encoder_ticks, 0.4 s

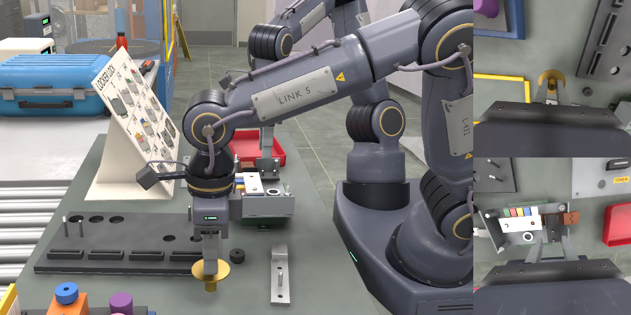R joints -18 17 21 107 -23 71 50, 353 -64 123, 0 0 -100, -3 -100 0, 37. L joints -2 24 -5 89 -19 67 3, 487 277 80, 0 0 -100, -3 -100 0, 17. Torso joints 441. Base. Camera 515 888 505, -10 -92 -39, -100 10 2
1849,2237,2283,3269,1787,2857,2613,37,2020,2323,1986,3059,1830,2815,2085,17,441,0,0,2048

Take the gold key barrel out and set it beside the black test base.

1849,2238,2282,3269,1787,2856,2612,37,2021,2327,1985,3065,1828,2804,2088,0,441,0,0,2048
